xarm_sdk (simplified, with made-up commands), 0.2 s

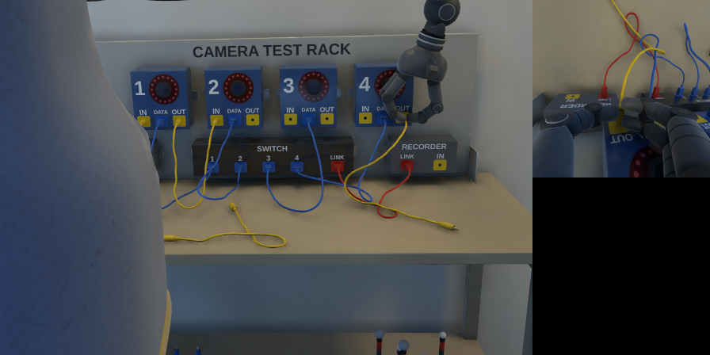R 912 -691 973, 15 24 -96, 7 97 25, 3, tips 0 -15 160, 15 9 160, -15 11 162. Camera -501 -284 1294, 95 -5 -30, -6 -100 -3
arm.set_servo_cartesian([911.8, -690.6, 972.6, 165.3, 7.3, 173.9])
arm.set_gripper_position(16)
arm.move_thumb(0.0, -15.0, 159.7)
arm.move_index(15.2, 9.3, 160.4)
arm.move_middle(-15.2, 11.4, 161.6)

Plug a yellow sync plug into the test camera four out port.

arm.set_servo_cartesian([914.9, -691.1, 972.9, 165.4, 7.3, 174.0])
arm.set_gripper_position(0)
arm.move_thumb(0.0, 5.0, 146.3)
arm.move_index(15.2, -5.2, 151.1)
arm.move_middle(-15.2, -6.9, 150.2)
